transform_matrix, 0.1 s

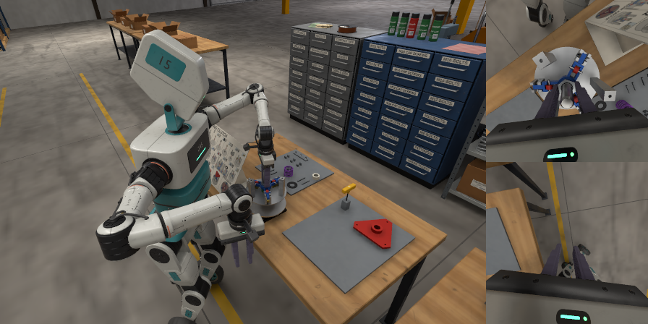R 399 -328 1028, 0 0 -100, -86 -50 0, 30. L 374 175 954, 0 0 -100, -40 91 0, 40. Base. Camera 579 -878 1789, -24 80 -56, 97 25 -5
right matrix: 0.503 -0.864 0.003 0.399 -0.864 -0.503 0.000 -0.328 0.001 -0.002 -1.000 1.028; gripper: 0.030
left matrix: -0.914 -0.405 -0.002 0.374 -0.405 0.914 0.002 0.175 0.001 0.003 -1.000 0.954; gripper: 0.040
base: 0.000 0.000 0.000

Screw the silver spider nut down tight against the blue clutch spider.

right matrix: 0.503 -0.864 0.002 0.399 -0.864 -0.503 0.000 -0.328 0.001 -0.002 -1.000 1.028
left matrix: -0.957 -0.290 0.006 0.374 -0.290 0.957 0.003 0.175 -0.007 0.001 -1.000 0.954; gripper: 0.029
